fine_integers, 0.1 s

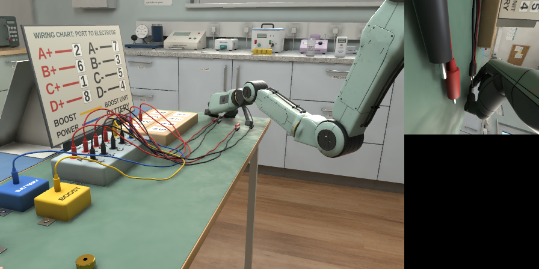R 606 -436 726, 17 -82 -55, 98 18 4, 7, tips 21 37 128, 24 75 131, 8 52 89, -13 48 80. Base. Camera 235 881 1084, 31 -90 -30, -94 -33 1
60586,-43623,72584,14629,17161,-7390,747,2117,3730,12848,2366,7545,13062,775,5229,8930,-1333,4822,7968,0,0,0

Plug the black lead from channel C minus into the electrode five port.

60557,-43558,72154,14640,17215,-7390,683,2258,3728,12867,2357,7344,13060,740,5254,8895,-1332,4822,7978,-2,18,3
